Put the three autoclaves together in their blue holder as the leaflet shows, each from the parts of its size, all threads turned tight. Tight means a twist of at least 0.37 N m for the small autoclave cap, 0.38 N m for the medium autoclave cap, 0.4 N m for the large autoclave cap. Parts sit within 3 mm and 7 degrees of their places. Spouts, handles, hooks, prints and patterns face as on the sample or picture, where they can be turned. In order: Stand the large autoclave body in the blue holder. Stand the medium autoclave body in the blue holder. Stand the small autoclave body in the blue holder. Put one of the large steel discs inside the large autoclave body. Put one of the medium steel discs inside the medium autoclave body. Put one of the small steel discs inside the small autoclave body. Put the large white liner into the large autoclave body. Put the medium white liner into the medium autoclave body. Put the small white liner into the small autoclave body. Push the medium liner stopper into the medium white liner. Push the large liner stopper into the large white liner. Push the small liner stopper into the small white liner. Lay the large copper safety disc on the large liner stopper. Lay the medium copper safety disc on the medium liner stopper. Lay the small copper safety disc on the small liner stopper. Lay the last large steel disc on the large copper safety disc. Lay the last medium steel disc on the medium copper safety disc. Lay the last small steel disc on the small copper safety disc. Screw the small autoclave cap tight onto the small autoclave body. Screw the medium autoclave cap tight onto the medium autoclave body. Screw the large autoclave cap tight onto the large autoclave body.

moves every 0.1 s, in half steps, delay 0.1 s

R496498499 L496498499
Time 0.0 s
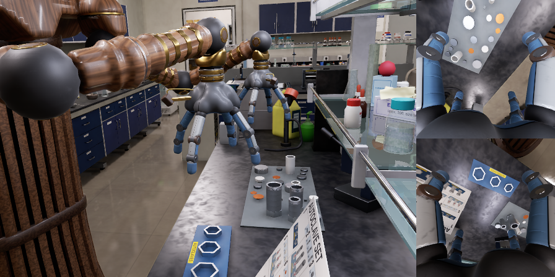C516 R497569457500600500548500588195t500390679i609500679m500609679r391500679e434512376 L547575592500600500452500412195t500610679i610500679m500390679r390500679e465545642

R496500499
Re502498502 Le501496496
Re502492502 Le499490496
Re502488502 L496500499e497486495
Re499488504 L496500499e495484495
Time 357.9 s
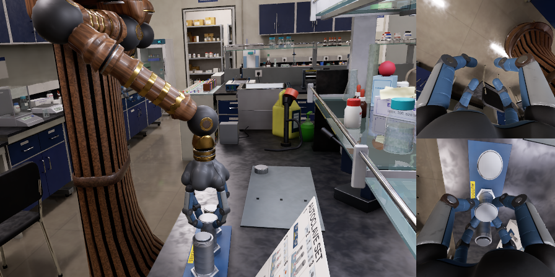C516 R491622471500600500544500410047t500467678i535500678m500534678r468501678e410488461 L377581789500600500592500461059t500540679i539500678m500461678r461500678e323551711

R502500503499596498500
R504500502500594500500e484526502
R504500502500594500500
R504500502500594500500e482528503
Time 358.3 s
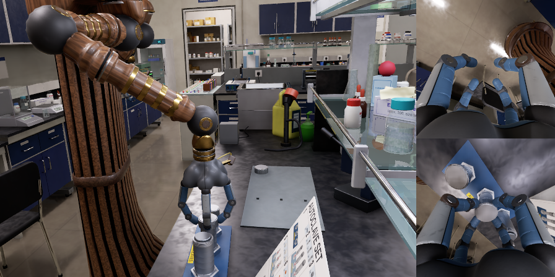C516 R491622471500600500482500402047t500467678i535500678m500534678r468501678e406493461 L377581789500600500592500461059t500540679i539500678m500461678r461500678e323551711

R504500502499594498500e487516502
R503500500499592498500e496504501
R503500500500592500500e500502500
R503498500500574500500e500500500
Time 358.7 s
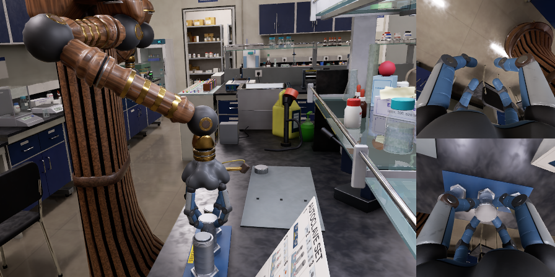C516 R491622471500600500421500438047t500467678i535500678m500534678r468501678e404496461 L377582789500600500592500461059t500540679i539500678m500461678r461500678e323551711

R503498500500536500500
hold
hold
R501498502500496500500t500522488i466500482m502466481r534499481
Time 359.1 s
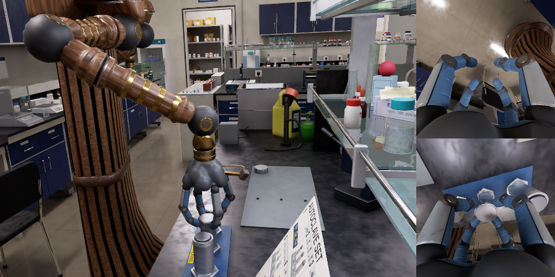C516 R491622471500600500408500460047t500467678i535500678m500534678r468501678e404496462 L377581789500600500592500461059t500540679i539500678m500461678r461500678e323551711

R501496502500492500500t500509496i486500494m501486494r514500494
R501496502499492498500t500499500i500500501m500500501r500501500
R501496502499492498500t500499500i501500500m500501500r499500500
R501496502500482500500t500499500i501500500m500501500r499500500
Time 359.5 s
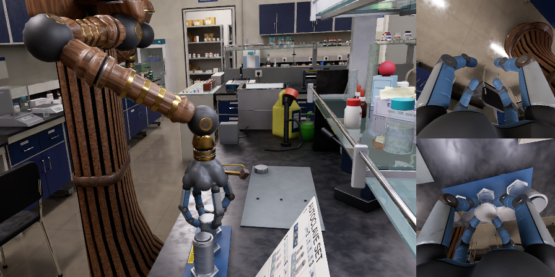C516 R491622471500600500410500456051t500465678i536500679m500536679r466500679e404495462 L377581789500600500592500461059t500540679i539500678m500461678r461500678e323551711

R501496502500464500500t500499499i502500499m501501499r499500499e513482498
R501498502500438500500t500496499i504500499m501504499r495500499
R502498503498416501500t500493500i506500500m501506500r492500499
R501498502498406501500t500495501i504500500m500505500r493500500e528466497
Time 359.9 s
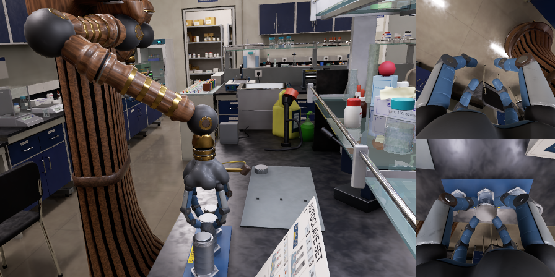C516 R491622471500600500432500427057t500462678i539500678m500539678r462500678e407491461 L377581789500600500592500461059t500540679i539500678m500461678r461500678e323551711

R500498503500404500500t500497501r496500500e533456498
R500498503500404500500i501500500e532462499
R500498503500404500500
R501498502501404502500
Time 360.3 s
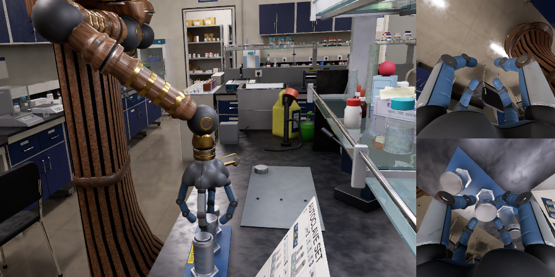C516 R491621471500600499500499400065t500457679i542500678m500542679r457500678e413483461 L378581789500600500592500461059t500540679i539500678m500461678r461500678e323551711

R500500503501406502500e520482500
R501498502500406500500
R501498502500404500500e518480501
R500500503500404500500
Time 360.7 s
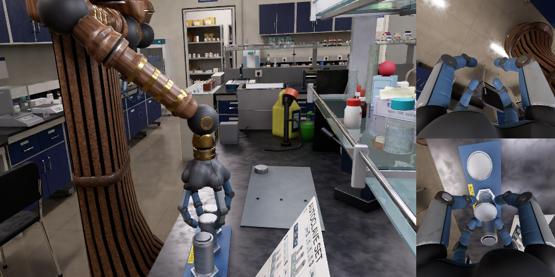C516 R491622471500600500567500426065t500457679i543500678m500543679r457500678e417479461 L377581789500600500592500461059t500540679i539500678m500461678r461500678e323551711

R501498502500404500500e518484501
R501498502498404501500
R501498502500406500500e517484502
R500498503500408500500
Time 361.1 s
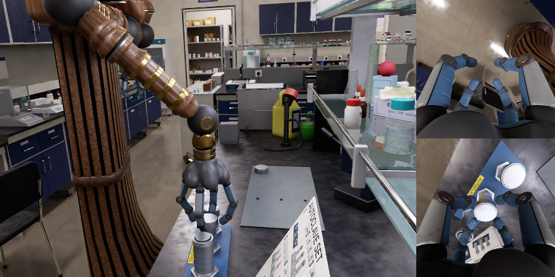C516 R491622471500600500600500491065t500457679i543500678m500543679r457500678e420476461 L377581789500600500592500461059t500540679i539500678m500461678r461500678e323551711

R500498503500410500500e514486502
R502498503500410500500
R501498502498408501500e516490501
R500498500498408501500
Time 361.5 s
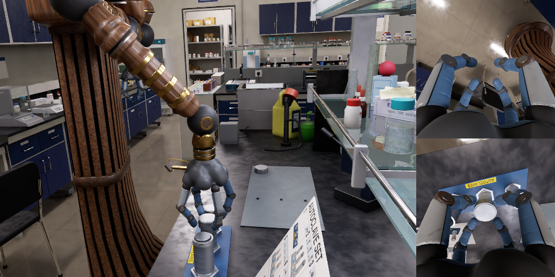C516 R491621471500600500582500558065t500457679i543500678m500543679r457500678e423473461 L377581789500600500592500461059t500540679i539500678m500461678r461500678e323551711

R501498502500408500500e514490502
R500500503500408500500
R500498503500410500500e512488503
R500498503500410500500
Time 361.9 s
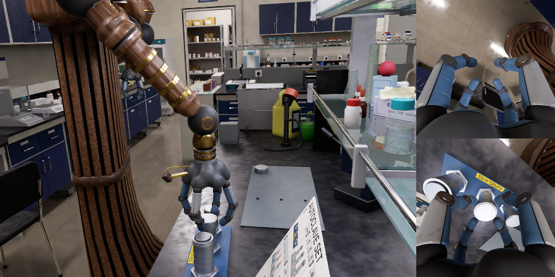C516 R491622471500600500524500597065t500457679i543500678m500543679r457500678e426471462 L378581789500600500592500461059t500540679i539500678m500461678r461500678e323551711

R501498502500408500500e512486503
R501498502500408500500
R501498502500410500500e511492502
R500498503499410498500
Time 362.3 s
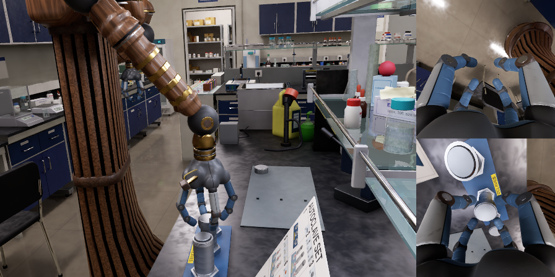C516 R491622471500600500455500589065t500457679i543500678m500543679r457500678e428469462 L378581789500600500592500461059t500540679i539500678m500461678r461500678e323551711

R500498503499408498500e510492503
R498500501500408500500
R501498502500408500500
R501498502500410500500e511494502
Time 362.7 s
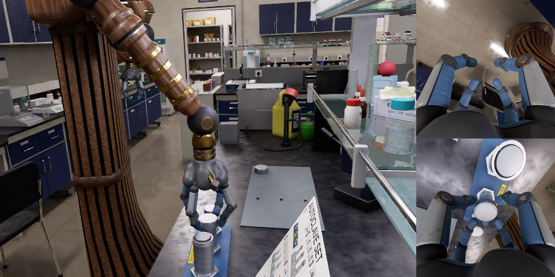C516 R491622471500600500408500538065t500457679i543500678m500543679r457500678e430468463 L378581789500600500592500461059t500540679i539500678m500461678r461500678e323551711

R500498503500428500500
R501498502498464501500
R500500503498490501500
R500498503
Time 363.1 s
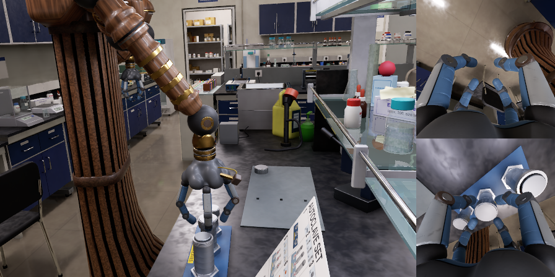C516 R491622471500600500400500496065t500457679i543500678m500543679r457500678e431467463 L378581789500600500592500461059t500540679i539500678m500461678r461500678e323551711

hold
hold
R501498502500504500500t500502500i499500500m500498500r501500500e492504499
R501498502500506500500t500505500i496500500m500496500r504500500e482512496
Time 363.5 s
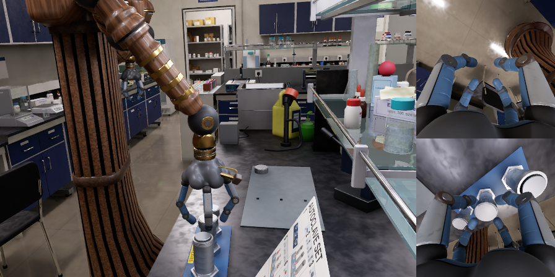C516 R491621471500600500400500497065t500458679i543500678m500542679r457500678e431467463 L378581789500600500592500461059t500540679i539500678m500461678r461500678e323551711

R500500503500506500500m500496500e476514495
R500500503500506500500t500505500i496500500m500496500r504500500e479516496
R500500503500518500500t500505500i496500500m500496500r504500500e485512496
R501498502499536498500t500505500i496500500m500496500r504500500e506496501
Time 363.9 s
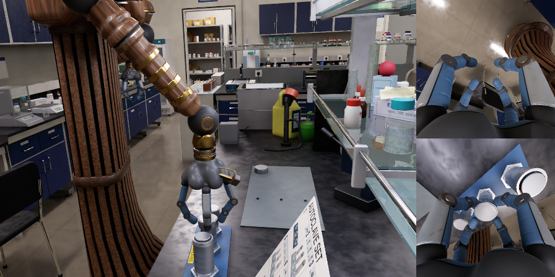C516 R491622471500600500400500506053t500464679i538500678m500537679r462500678e427470462 L377581789500600500592500461059t500540679i539500678m500461678r461500678e323551711

R501500502500560500500t500499500i496500500m500496500r504500500e508494501
R501500502500582500500i501500500m499500500r504500500
R500502503500592500500t500499500r504500501e492506499
R500502503500594500500t500502499i498501499m499498499r501500499
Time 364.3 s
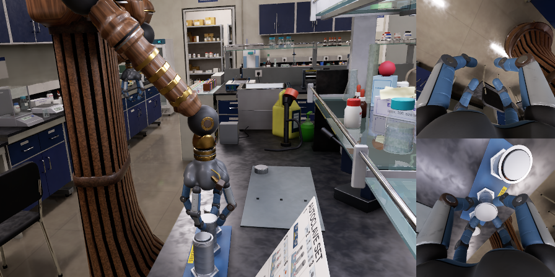C516 R491622471500600500419500559053t500463679i538499679m500536679r466501679e427470462 L378582789500600500592500461059t500540679i539500678m500461678r461500678e323551711

R501500502500594500500t500514494i481501492m500481492r517499492
R500500500500594500500t500524488i466501482m500466482r531499482e490512497
R500500503500596500500t500529484i459500475m500459475r539499475
R500498503500596500500i460500476r539500476e489510498
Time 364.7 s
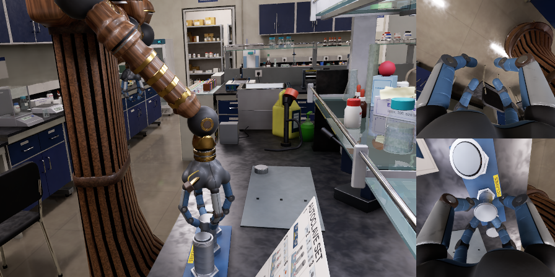C516 R491622471500600500480500598047t500466678i534500677m499533678r468500677e424473461 L377581789500600500592500461059t500540679i539500678m500461678r461500678e323551711

R500498503500594500500i461500477m501461476r538500477
R500498503500594500500
R500498503500596500500e489512498
R500498503500596500500
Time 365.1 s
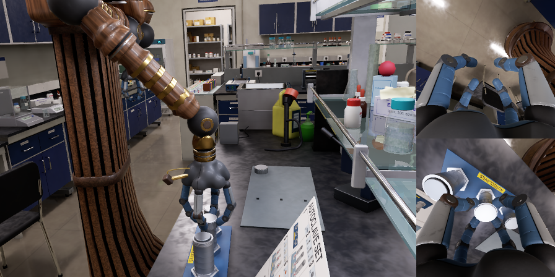C516 R491622471500600500551500586047t500466678i534500677m499533678r468500677e421476461 L378581789500600500592500461059t500540679i539500678m500461678r461500678e323551711

R500498503500594500500e484512499
R500498503500594500500
R501498504500596500500e486516498
R501498504500596500500
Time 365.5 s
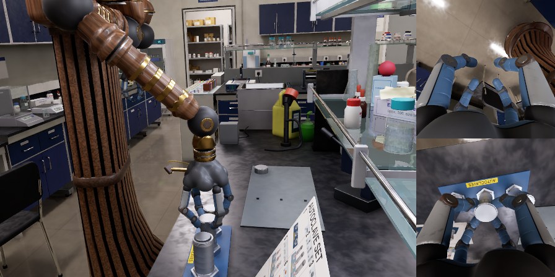C516 R491622471500600500595500530047t500466678i534500677m499533678r468500677e418479461 L378581789500600500592500461059t500540679i539500678m500461678r461500678e323551711

R500498503500594500500e484516499
R500498503502594499500
R501498504502596499500e480518500
R501498504500596500500i461499477m502461476
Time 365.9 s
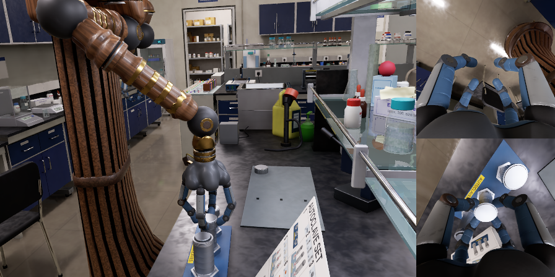C516 R491623471500600500586500450047t500466678i534500677m499533678r468500677e414483461 L377581789500600500592500461059t500540679i539500678m500461678r461500678e323551711

R501498504500594500500
R502498503500594500500e483522500
R502498503500594500500
R502498503502594499500e481522502
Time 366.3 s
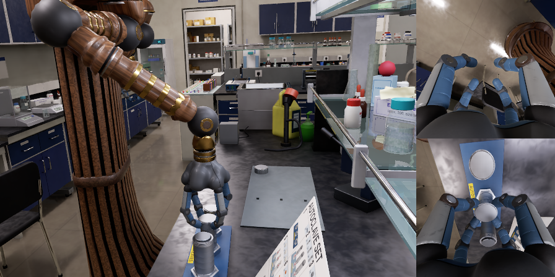C516 R491623471500600500540500408047t500466678i534500677m499533678r468501677e410489461 L377581789500600500592500461059t500540679i539500678m500461678r461500678e323551711

R501500504502596499500
R502500503500596500500
R502502503500586500500e496512501
R502502503499570498500e500500500
